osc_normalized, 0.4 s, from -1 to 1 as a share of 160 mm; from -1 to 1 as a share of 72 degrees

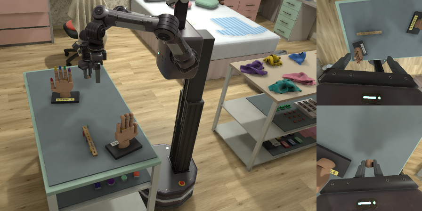R 539 -278 941, 1 0 -100, -86 -51 -1, 23. L 526 244 1267, 0 0 -100, 0 -100 0, 110. Base. Camera 630 1451 1978, -27 -76 -59, -96 26 10

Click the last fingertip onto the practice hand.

[-0.081, 0.424, 0.503, 0.002, -0.001, 0.354, 1.00, 0.001, 0.005, -0.001, 0.000, 0.000, 0.000, -1.00, 0.000, 0.000, 0.000]
